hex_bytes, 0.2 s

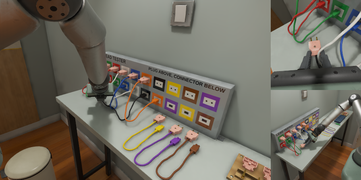R -155 362 706, -14 70 70, 98 1 19, 25. Camera 403, 2 41 91, 100 -4 0

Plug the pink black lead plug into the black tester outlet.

7F57FB80A800800800DB4
